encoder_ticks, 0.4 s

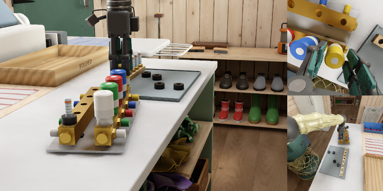R joints 131 11 55 96 -48 -67 59, 698 101 115, 0 1 -100, 7 -100 -1, 47. Torso joints 502. Camera 471 1144 350, 15 -95 -28, -99 -15 -2
3541,2174,2677,3143,1499,1290,2723,47,502

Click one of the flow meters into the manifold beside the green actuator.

3554,2198,2690,3137,1507,1255,2684,47,503
